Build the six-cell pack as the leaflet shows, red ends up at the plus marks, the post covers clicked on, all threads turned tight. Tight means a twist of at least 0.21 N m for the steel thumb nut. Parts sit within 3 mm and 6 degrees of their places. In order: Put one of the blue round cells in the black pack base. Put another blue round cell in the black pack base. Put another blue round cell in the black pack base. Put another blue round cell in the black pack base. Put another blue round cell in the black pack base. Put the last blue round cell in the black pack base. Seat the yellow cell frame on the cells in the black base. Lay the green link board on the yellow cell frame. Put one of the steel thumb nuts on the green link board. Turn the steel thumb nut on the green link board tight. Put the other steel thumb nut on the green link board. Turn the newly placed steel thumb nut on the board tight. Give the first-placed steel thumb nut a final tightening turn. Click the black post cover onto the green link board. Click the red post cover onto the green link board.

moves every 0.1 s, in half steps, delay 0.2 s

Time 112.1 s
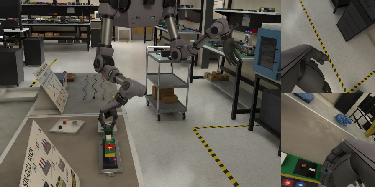C517 R465641586500600500401500516019t515529624i522564626m505562625r488542556l472540551e453579653 L648570683553559439487434426096t515512623i526395624m505394625r484394622l460398603e564575725

R500494497500472500500r500499500
R501492498498438499500t500499500i500501500
R502494501498406499500m500501500
R500498503500390500500t500497500i500503500m500502500
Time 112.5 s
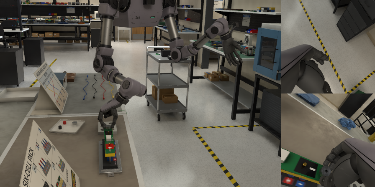C517 R465640586500600500400500504023t515527625i522566626m505564625r488542556l472540551e452580655 L648570683553559439487434426096t515512623i526395624m505394625r484394622l460398603e564575725

R500498500500386500500t500494500i501506500m500507500r500499503l500499502
R500500500498388499500t500494500m500508500r500499505l500499504
R499500502498390499500m500505500r500499505l501498505
R499500502500388497500t500499500r500499506l500499505
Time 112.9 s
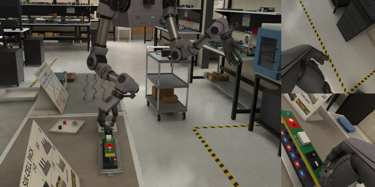C517 R465639586499600501425500433029t515525625i522569626m505567626r488542557l472539552e439579669 L649570683553559439487434426096t515512623i526395624m505394625r484394622l460398603e564575725

R499500502500388497500r500499505l500499504
R499500502500388497500l500500503
R499500502502392497500
R497498500502400497500r500500501
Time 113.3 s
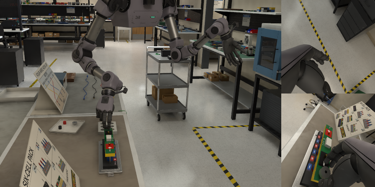C517 R465639586498600500501500400037t515521625i523573626m505573626r489540564l473537558e417569673 L648570683553559439487434426096t515512623i526395624m505394625r484394622l460398603e564575725

R497498498501412496500
R498500499501418498500
R498500499503420500500
R498500499503420500500
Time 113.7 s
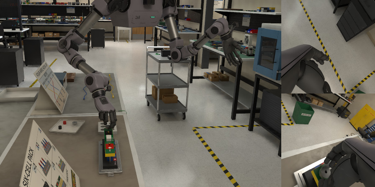C517 R465639586499600500569500428037t515521625i523573626m505573626r489540566l473538559e401557660 L648570683553559439487434426096t515512623i526395624m505394625r484394622l460398603e564575725

R498498499503418500500
R500498500504416498500
R501496498504410498500
R501496498504402498500
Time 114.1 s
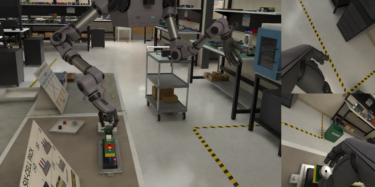C517 R464640586498600498598501480037t515521625i523573626m505573626r489540566l473538559e399548644 L648570683553559439487434426096t515512623i526395624m505394625r484394622l460398603e564575725

R500498500504392501500
R500500500504390501500
R503502500504386501500
R503504500503388502500
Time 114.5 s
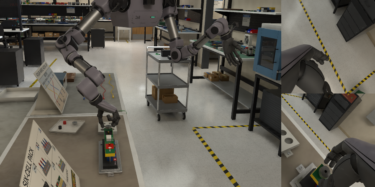C517 R464640586500600498586501551037t515521625i523573626m505573626r489540566l473538559e410554634 L648570683553559439487434426096t515512623i526395624m505394625r484394622l460398603e564575725

R502506501502396504500
R502504501502434504500
R502500501503478502500
hold
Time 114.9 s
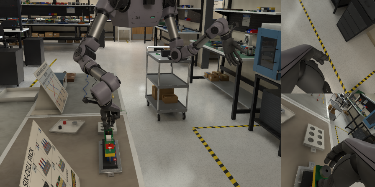C517 R465641586501600499520501598037t515521625i523573626m505573626r489540566l473538559e434566631 L648570683553559439487434426096t515512623i526395624m505394625r484394622l460398603e564575725

hold
hold
hold
R500500500499502502500t500504500i500495500m500496500
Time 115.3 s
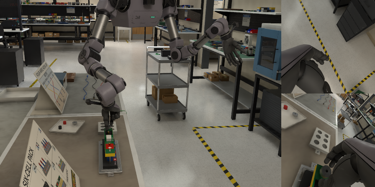C517 R465641586501600500510500599037t515521625i523573626m505573626r489540566l473538559e437567630 L648570683553559439487434426096t515512623i526395624m505394625r484394622l460398603e564575725

R500500500499506502500t500508500i499491500m500492500
R499500502500508500500t500510500i499493500m500490500
R499500502500508500500t500505500i499493500m500494500
R499500502500516500500t500501499i500497499
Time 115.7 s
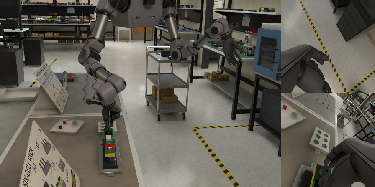C517 R465641586500600500513500599029t515525625i522568626m505569626r489540566l473538559e437567631 L648570683553559439487434426096t515512623i526395624m505394625r484394622l460398603e564575725

R499500502500532500500t501507498i500495498m500498498r500500499
R498500499500564500500t502515496i499493498m500495498r500500497l500500498
R500500500500594500500t503520494i499491497m500493496
R500500500501608498500t503518495m500493497r500500497l500500497
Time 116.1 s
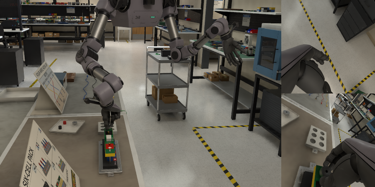C517 R465641586499600500527501596022t514527625i522564625m505564626r489540566l473538559e433566631 L648570683553559439487434426096t515512623i526395624m505394625r484394622l460398603e564575725

R499500502500614497500t503518495i499490497m500492497r500500497
R500498500498614499500l500500498
R500500500498610499500r500500497l500500498
R500500500498600499500r500501497l500500498
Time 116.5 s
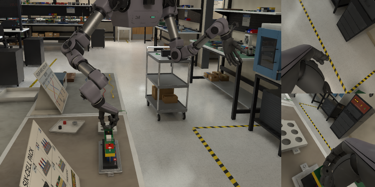C517 R464641586499600500586501551020t514529624i522563625m505564625r489540562l473538556e413556634 L648570683553559439487434426096t515512623i526395624m505394625r484394622l460398603e564575725

R499500502498590499500
R500500500497584498500r500501498l500501498
R502500501497582498500
R502500501498580499500r500501498l500501498
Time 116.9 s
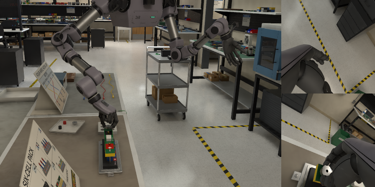C517 R465641586498600501598502479020t515529624i522563625m505564625r488541558l473538554e400550644 L648570683553559439487434426096t515512623i526395624m505394625r484394622l460398603e564575725

R502500501497582500500
R502500501497588500500
R502500501497594500500r500501499l500501499
R501502498499602502500
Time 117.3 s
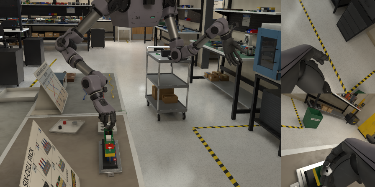C517 R465641586500600501569501427019t514529624i522563625m505564625r488542556l473539552e402557660 L648570683553558439487434426096t515512623i526395624m505394625r484394622l460398603e564575725

R501502498499608502500
R501500498498610503500
R501500498498612503500
R500500500500614503500
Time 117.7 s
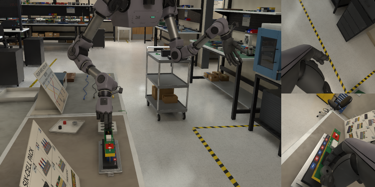C517 R465641586501600501500501400019t515529624i522563625m505564625r488543555l472540551e416569672 L648570683553558439487434426096t515512623i526395624m505394625r484394622l460398603e564575725

R500500500500612503500
R502500501500612503500
R502500501500612503500
R500500500503612502500
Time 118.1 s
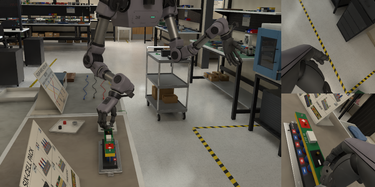C517 R465641586501600500426501433019t515529624i522563625m505564625r488543555l472540551e438579670 L648570683553558439487434426096t515512623i526395624m505394625r484394622l460398603e564575725

R500500500503602502500
R502498501503560502500
R502498501502520501500
Rt502514496i499492498m500492497l500501500
